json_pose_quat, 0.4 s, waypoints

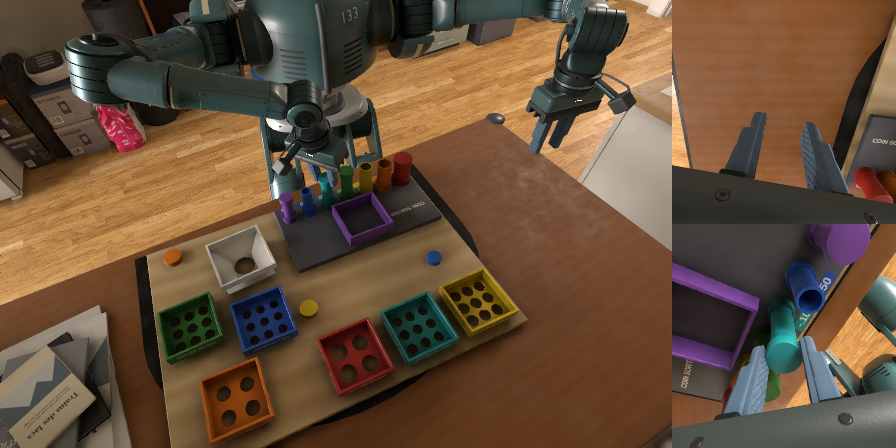R 326 -47 120, -16 13 -98, -65 -76 1, 30. L 424 369 196, 1 1 -100, 10 -100 -1, 33. Base. Camera 913 -119 683, -63 9 -77, 21 98 -5
{"right": {"position": [0.326, -0.047, 0.120], "rotation": [0.034, -0.934, 0.342, 0.099], "gripper": 0.030}, "left": {"position": [0.424, 0.369, 0.196], "rotation": [0.003, -0.999, -0.048, -0.003], "gripper": 0.033}, "base": [0.000, 0.000, 0.000]}

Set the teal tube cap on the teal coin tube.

{"right": {"position": [0.323, -0.044, 0.116], "rotation": [0.024, -0.937, 0.343, 0.064], "gripper": 0.000}}
